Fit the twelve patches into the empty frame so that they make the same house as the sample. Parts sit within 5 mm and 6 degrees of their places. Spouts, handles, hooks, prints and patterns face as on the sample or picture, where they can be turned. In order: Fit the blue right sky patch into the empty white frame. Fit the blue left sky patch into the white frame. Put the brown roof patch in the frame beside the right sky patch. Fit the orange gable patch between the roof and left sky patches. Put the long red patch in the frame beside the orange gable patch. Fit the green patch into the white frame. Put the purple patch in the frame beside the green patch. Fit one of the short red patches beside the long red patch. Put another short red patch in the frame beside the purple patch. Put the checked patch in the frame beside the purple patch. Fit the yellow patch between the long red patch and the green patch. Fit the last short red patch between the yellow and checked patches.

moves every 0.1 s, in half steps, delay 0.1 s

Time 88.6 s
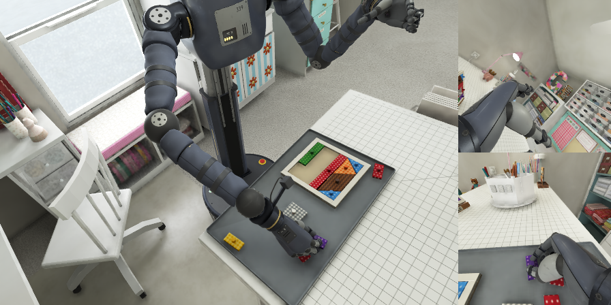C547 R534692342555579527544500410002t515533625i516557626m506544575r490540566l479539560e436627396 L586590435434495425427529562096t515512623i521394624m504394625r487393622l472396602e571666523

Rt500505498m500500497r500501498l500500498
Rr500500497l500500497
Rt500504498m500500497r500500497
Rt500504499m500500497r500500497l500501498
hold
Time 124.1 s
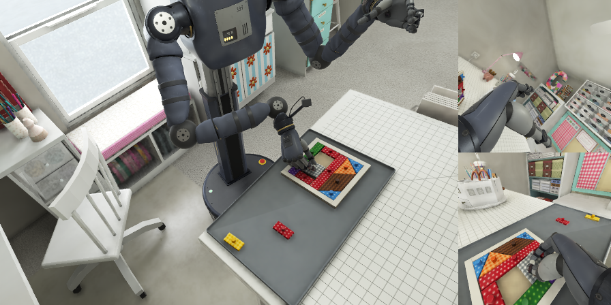C547 R543690404559578482474497404000t516536625i516558626m506544568r490541561l479540555e441658420 L586590435434495425427529562096t515512623i521394624m504394625r487393622l472396602e571666523

R492504492
R495504496
hold
hold
hold
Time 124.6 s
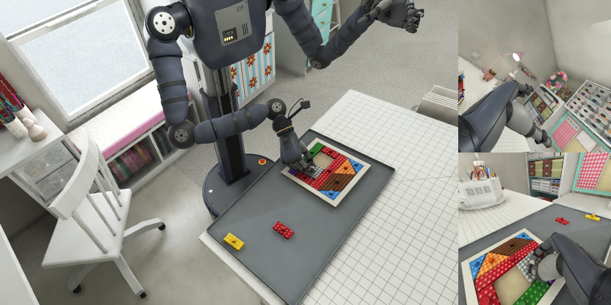C547 R542690403559578482474498404000t516536625i516558626m506544568r490541561l479540555e439658419 L586590435434495425427529562096t515512623i521394624m504394625r487393622l472396602e571666523

hold
hold
R496504498
hold
hold
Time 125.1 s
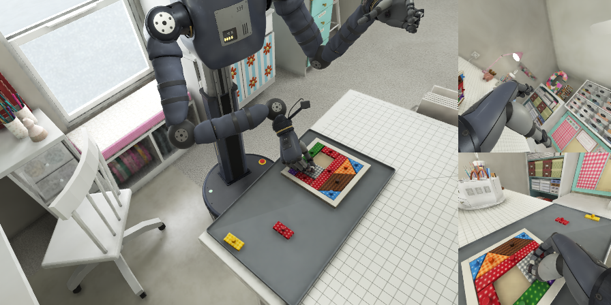C547 R542691403559578482474498404000t517536625i516558626m506544568r490541561l479540555e439658419 L586590435434495425427529562096t515512623i521394624m504394625r487393622l472396602e571666523

Rt499504499i500496499
Rt500501500i500499500
Rt500499500i500501500
Rt500498500i500502500
Rt500496500i500503500
R498502499t500495500i500505500
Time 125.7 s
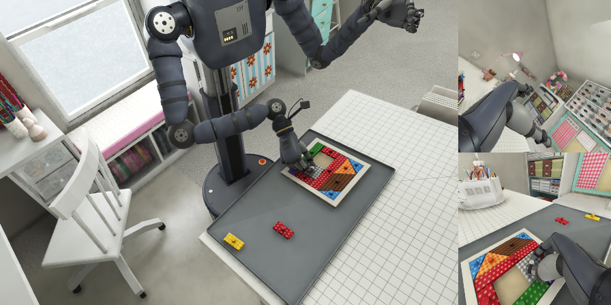C547 R542691403559578482474498404002t517535625i516560626m506544568r490541561l479540555e439658419 L586590435434495425427529562096t515512623i521394624m504394625r487393622l472396602e571666523

Rt498489500i499509500m500500502r500500502l500500502
Rt497489499m500499503
Rt497490499m500499504
Rm500499503r500500502l500500502
Rt497496500m500500502
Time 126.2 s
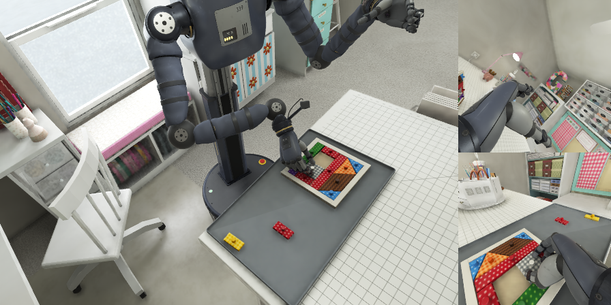C547 R542691403559578482474498404018t516523624i515569626m506543572r490541563l478540557e439658420 L586590435434495425427529562096t515512623i521394624m504394625r487393622l472396602e571666523

Ri500499499m500501502r500500502
Rt498499501r500500502l500499501
Rt498500501
R498502499r500499501
R498498499t498501500l501500501
R499494497t498501500
R497480497t499502500e516492492
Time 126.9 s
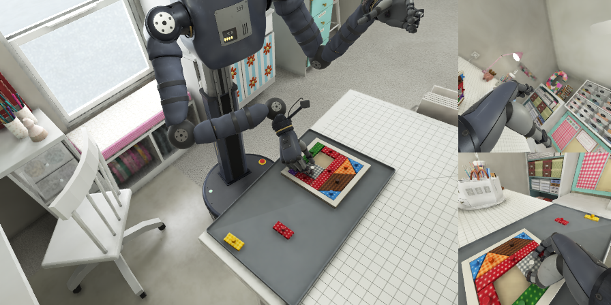C547 R542690403559579482474498404018t514523624i515568625m506544574r490540566l479539559e439658419 L586590435434495425427529562096t515512623i521394624m504394625r487393622l472396602e571666523

R492468494t501502500
R474468478501498498500
R454472459501496498500
R435482442500494500500t501501500e441472471
R424492433502494501500e427466472
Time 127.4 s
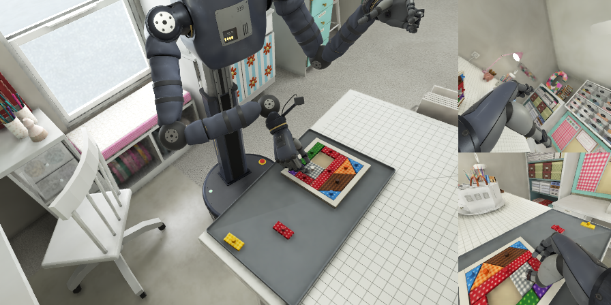C547 R536682397560578483476498403016t514525624i515568625m506544574r490540566l479539560e434654415 L587590435434495425427529562096t515512623i521394624m504394625r487393622l472396602e571666523

R421498430502494501500e422464478
R422502433501494498500e424462485
R422502433500494500500
R422502433502492501500
R423502431
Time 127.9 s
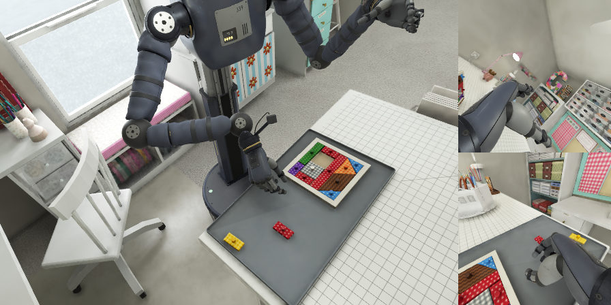C547 R515681379560579487481498402016t515525624i515568625m506544574r490540566l479539560e410643410 L586590435434495425427529562096t515512623i521394624m504394625r487393622l472396602e571666523

R421504430500494500500e440454499
R421504430500494500500e446452499
R423502431500494500500e452452501
R422502433502494501500
R424504433502494501500
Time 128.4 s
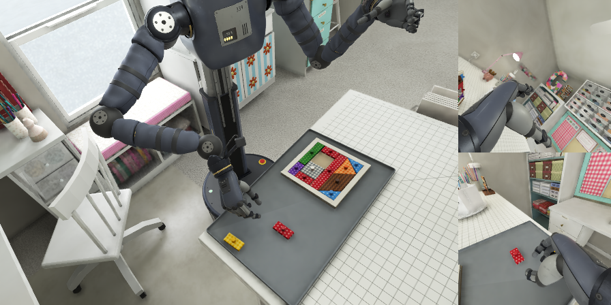C547 R494681361561579492487499401016t515525624i515568625m506544574r490540566l479539560e391629411 L586590435434495425427529562096t515512623i521394624m504394625r487393622l472396602e571666523

R428506435501494498500
R435510442501494498500
R448518454500496500500
R464526467
R481528483
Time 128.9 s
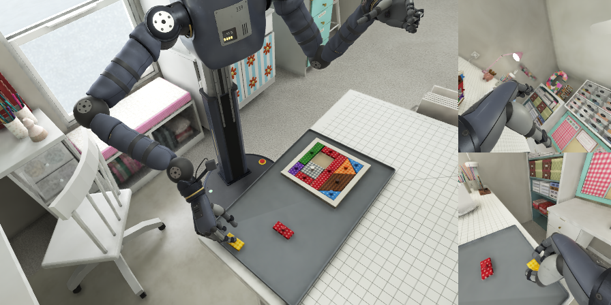C547 R477684346562579495492500400016t515525624i515568625m506544574r490540566l479539560e383621412 L586590435434495425427529562096t515512623i521394624m504394625r487393622l472396602e571666523

R494524493500498500500
R499516497
hold
hold
hold
R501514498502502501500t500504500i499497500
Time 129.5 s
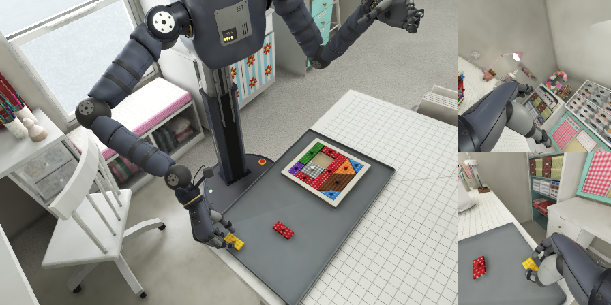C547 R476688345562579495493500400016t515525624i515568625m506544574r490540566l479539560e384622413 L586590435434495425427529562096t515512623i521394624m504394625r487393622l472396602e571666523

R503526499t500505500
R501526498i500496500
R499518497t500504500i500496500
Rt500504500i500496500
Rt500504500i500496500
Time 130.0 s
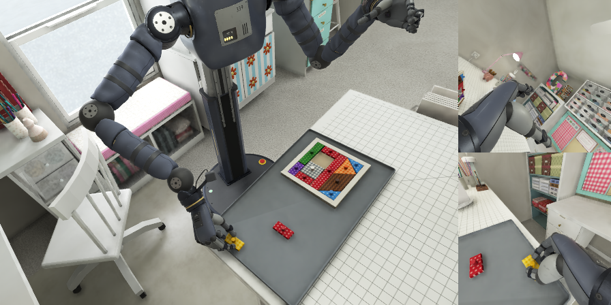C547 R476692345561579496492500400008t515530624i515564625m506544574r490540566l479539560e385625413 L586590435434495425427529562096t515512623i521394624m504394625r487393622l472396602e571666523

Rt500504500i501496500
Rt500504500i501496500
Rt500504500i501496500
Rt500501500i500499500
Rt500504498i500496498m500500499r500500499l500500498
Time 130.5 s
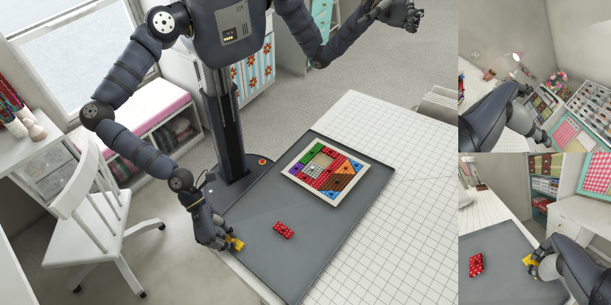C547 R476692345561579495492500400002t515535625i516559626m506544574r490540566l479539560e385625413 L586590435434495425427529562096t515512623i521394624m504394625r487393622l472396602e571666523

Rm500500497r500500497
Rt500506499i500495499l500500497
Rm500500497r500500497
Rm500500497l500500498
Rr499501498l500501498
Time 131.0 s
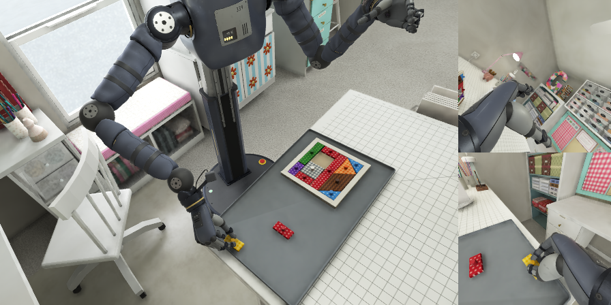C547 R476692345561579495492500400000t515536625i516559626m506544571r491540563l479539557e385625413 L586590435434495425427529562096t515512623i521394624m504394625r487393622l472396602e571666523

hold
hold
R501506498
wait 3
R501488498
R504468500e497480492
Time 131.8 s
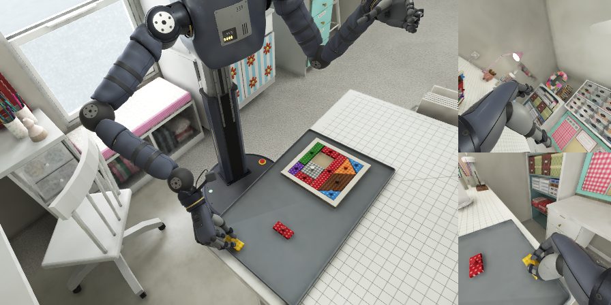C547 R476691345561579496492501400000t515536625i516559626m507544569r490541561l478540555e385625413 L586590435434495425427529562096t515512623i521394624m504394625r487393622l472396602e571666523

R519452512497502501500e497480492
R536450533
R556466552500502500500
R572484565503504499500
R581498571
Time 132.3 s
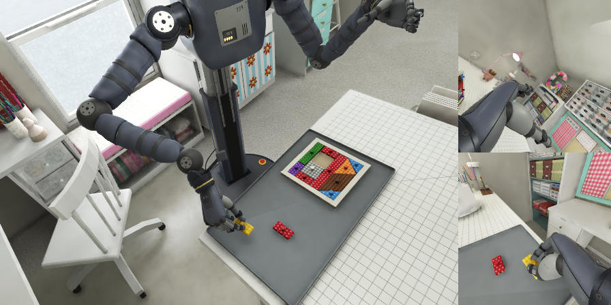C547 R486680354561579494490500400000t515536625i516559626m507544569r490541561l478540555e385622411 L586590435434495425427529562096t515512623i521394624m504394625r487393622l472396602e571666523

R583502572500504500500e558550485
R581504571e569552486
R581502571500504500500e576554489
R580504573e585558494
R581502571500502500500e592556497
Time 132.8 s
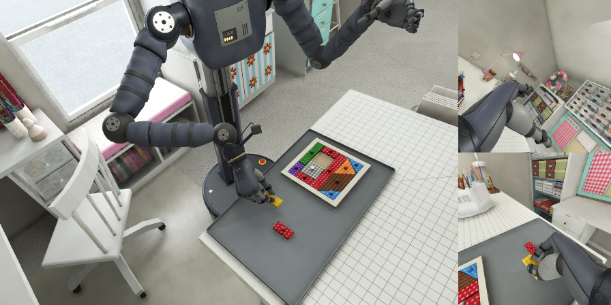C547 R509680373561579492487500401000t515536625i516559626m507544569r490541561l478540555e399635409 L586590435434495425427529562096t515512623i521394624m504394625r487393622l472396602e571666523

R581504571500504500500e599554502
R581502571e605552507
R580502573500504500500e608548513
R580502573e612542517
R581502571500504500500e615536525
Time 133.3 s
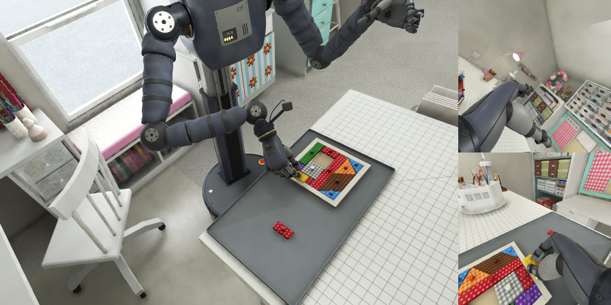C547 R531680393560579490483500401000t515536625i516559626m507544569r490541561l478540555e422648410 L586590435434495425427529562096t515512623i521394624m504394625r487393622l472396602e571666523

R579504570e615530531
R575506568500504500500e608524537
R569514564e600520540
R553524548501502498500e577516539
R534534532e553512533
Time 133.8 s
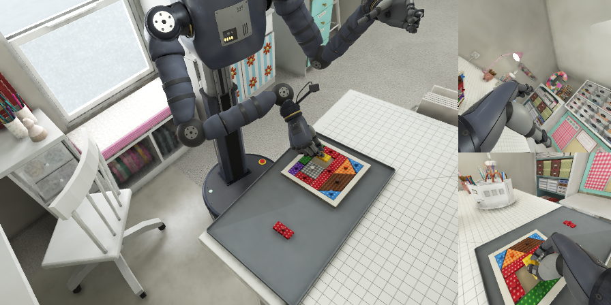C547 R552682412560579488480500402000t515536625i516559626m507544569r490541561l478540555e448655418 L586590435434495425427529562096t515512623i521394624m504394625r487393622l472396602e571666523

R515534515
R501528503500500500500
R494516498
hold
hold
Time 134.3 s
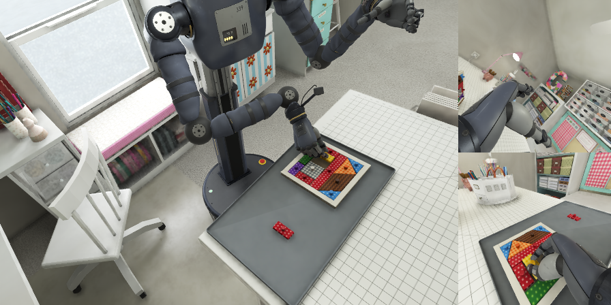C547 R555688415560579487480500402000t515536625i516559626m507544569r490541561l478540555e453658422 L586590435434495425427529562096t515512623i521394624m504394625r487393622l472396602e571666523

R499502497
hold
R498504499501502498500
R496506500
R496508500503502499500
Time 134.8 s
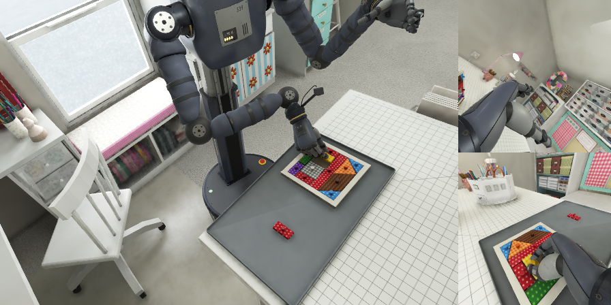C547 R555688415560579487479500402000t515536625i516559626m507544569r490541561l478540555e453658423 L586590435434495425427529562096t515512623i521394624m504394625r487393622l472396602e571666523

R497508501
R498510499
R498510499
R500508500
R501504503
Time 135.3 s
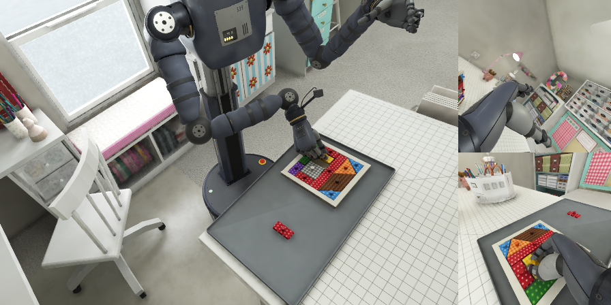C547 R555690415561579488478501402000t515536625i516559626m507544569r490541561l478540555e452658423 L586590435434495425427529562096t515512623i521394624m504394625r487393622l472396602e571666523

R501504503
R500506500
hold
hold
Rt500502499i500497499
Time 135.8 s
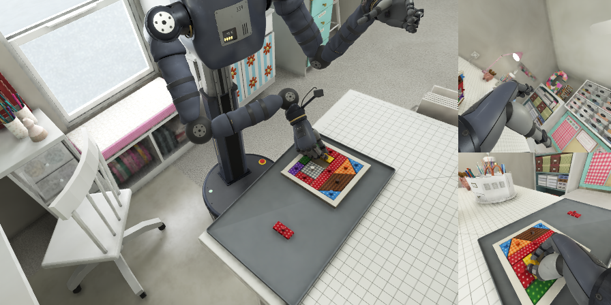C547 R556690415561579488478501402000t515536625i516559626m507544569r490541561l478540555e453659424 L586590435434495425427529562096t515512623i521394624m504394625r487393622l472396602e571666523

R498504499t499500500i500499500
Rt500498500i500501500
Rt500497500i500503500
Rt500496500i499504500
Rt500492500i499508500m500500501r500500501l500500501
Rt500491500i499511500m500500502r500500502l500499502
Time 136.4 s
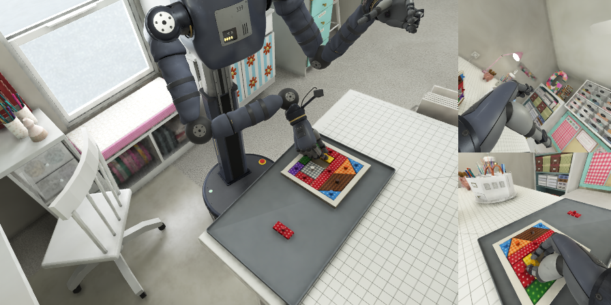C547 R556691415561579488478501402004t515534625i516561626m507544569r490541561l478540555e453659424 L586590435434495425427529562096t515512623i521394624m504394625r487393622l472396602e571666523

Rt500490500i499511500m500499503r500500503l501498503
Rt500492500i500509499m500499503l501499503
Ri500500499m500500502r500500502
Rt499496500i500496500m500500502r500500502
Rl500500501
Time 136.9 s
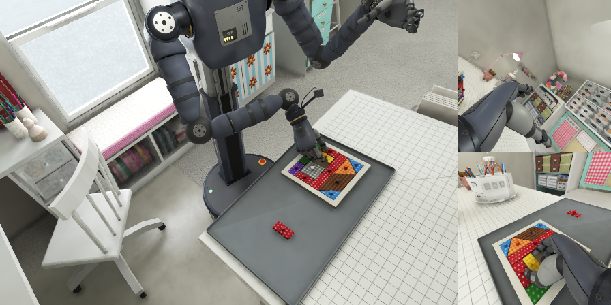C547 R556691415561579488478501402019t516524624i515573625m507543572r490540564l479539559e453659424 L586590435434495425427529562096t515512623i521394624m504394625r487393622l472396602e571666523

R498498499t499498500
R498494499t498500500
R499486497t499502500
R497474497t500503500
R487466484498496499500e505486483
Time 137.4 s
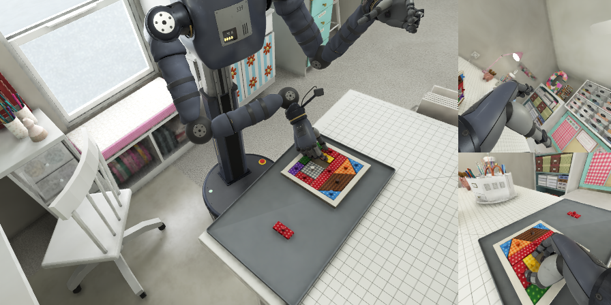C547 R556689415560579488478501402018t514523624i515569625m507543574r490540566l478539560e453658424 L586590435434495425427529562096t515512623i521394624m504394625r487393622l472396602e571666523

R471468460500492500500e480478465
R456478434500488500500e453474457
R447488419500484500500e434472455
R441496412500480500500e425468458
R440500414500480500500e424462464
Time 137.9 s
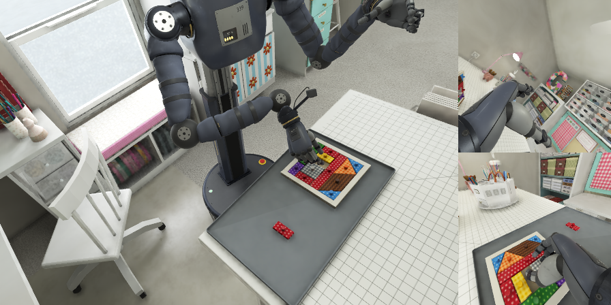C547 R548682403561579492487501401016t515525624i515569625m507543574r490540566l478539560e441653414 L586590435434495425427529562096t515512623i521394624m504394625r487393622l472396602e571666523

R440502414500482500500e428460470
R441502413501482498500e434458472
R441502413500482500500e438456476
R441502412500482500500e448454480
R441502412500482500500e455454483
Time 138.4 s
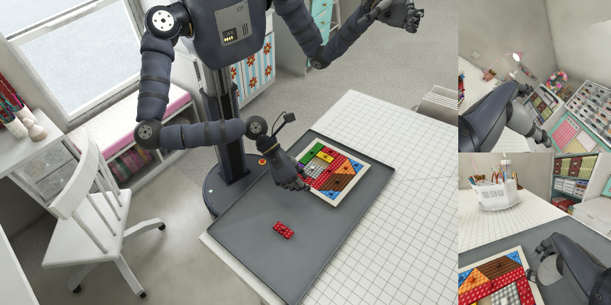C547 R532682380561579503505501400016t515525624i515569625m507543574r490540566l478539560e418641405 L586590435434495425427529562096t515512623i521394624m504394625r487393622l472396602e571666523

R441504412500480500500e461454484
R443504418500482500500e472454484
R448506422500484500500
R458514435500486500500
R467522449500488500500
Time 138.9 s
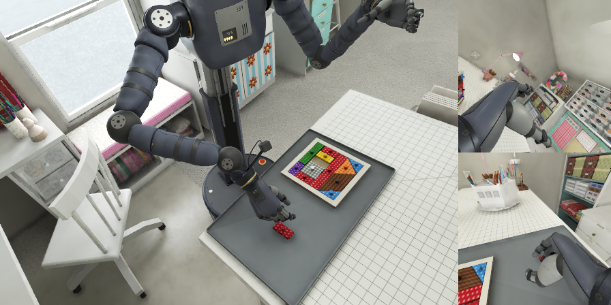C547 R517682358560579513521500402016t515525624i515569625m507543574r490540566l478539560e407628401 L586590435434495425427529562096t515512623i521394624m504394625r487393622l472396602e571666523

R478526469
R490526487500498500500
R497520497
R498512499
hold
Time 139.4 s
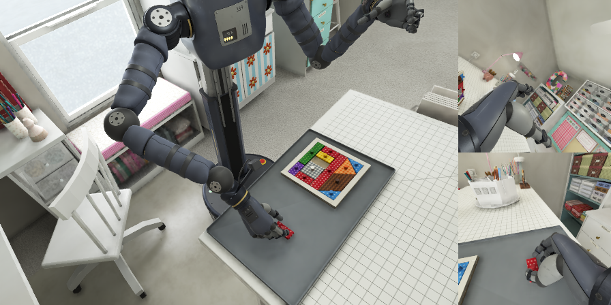C547 R512687351559579517527500404016t515525624i515569625m507543574r490540566l478539560e407625400 L586590435434495425427529562096t515512623i521394624m504394625r487393622l472396602e571666523

hold
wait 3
R497500497
hold
hold
hold
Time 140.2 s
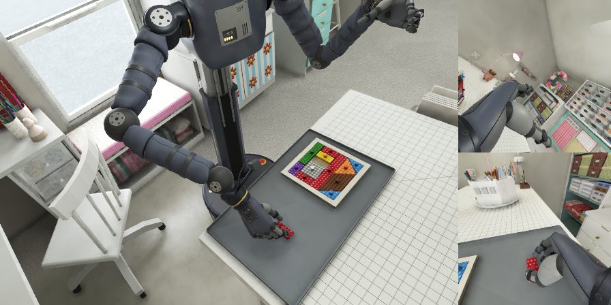C547 R512687351559579517527500404016t515525624i515569625m507543574r490540566l478539560e407625400 L586590435434495425427529562096t515512623i521394624m504394625r487393622l472396602e571666523

R499514497t500504500i500495500
R498526495
R498526495t500504500i500495500
R498516495t500504500i500495500
R499508497t500504500i501495500
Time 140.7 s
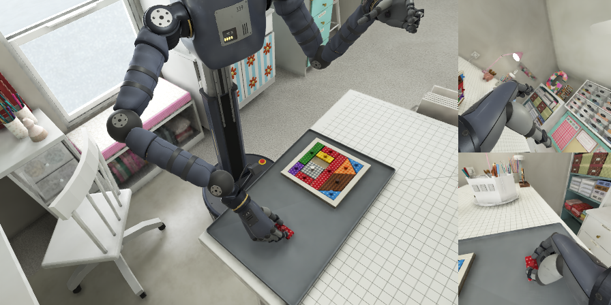C547 R512691351559579517527500404009t515529624i515564626m507543574r490540566l478539560e408627400 L586590435434495425427529562096t515512623i521394624m504394625r487393622l472396602e571666523

Rt500504500i501494500
Rt500504500i501494500
Rt500504500i500495500
Rt500501500
Rt500504499i500495498m500501499r500500499l500500499
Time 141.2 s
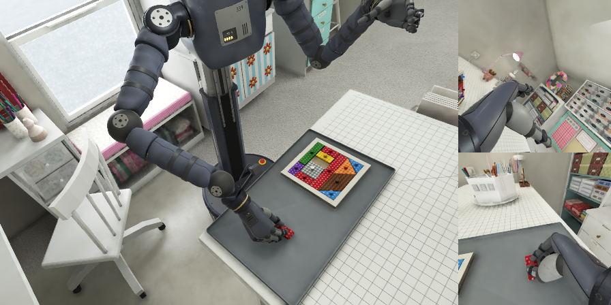C547 R512692351559579517527500404002t515533625i516557626m507543574r490540566l478539560e409627401 L586590435434495425427529562096t515512623i521394624m504394625r487393622l472396602e571666523

Rm500500498r500500497l501500498
Rt500507498i501494498m500500497l501500497
Rt500506499m500500497r500500497
Rm500500497r500501498l500501498
Rr500501498
hold
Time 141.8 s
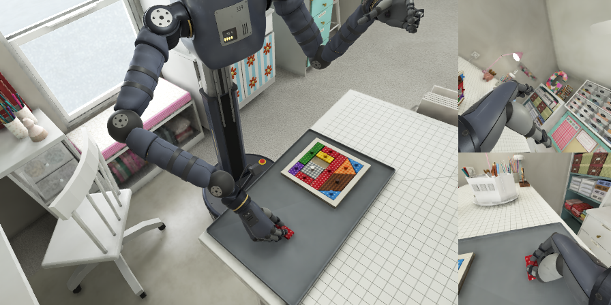C547 R512692351559579517527500404001t515534625i516557626m507544570r490541562l479540556e409627401 L586590435434495425427529562096t515512623i521394624m504394625r487393622l472396602e571666523

R499500497
R499486497
R502468501
R511452520
R526450541e498496499
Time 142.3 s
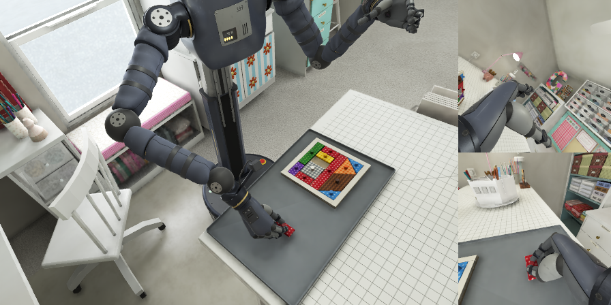C547 R513687352559579517527500404001t515534625i516557626m507543569r490541561l479540556e407626400 L586590435434495425427529562096t515512623i521394624m504394625r487393622l472396602e571666523

R541466567e511512500
R554484583e524530504
R558498589500502500500e538542507
R558502589e546544509
R557502591e553544509
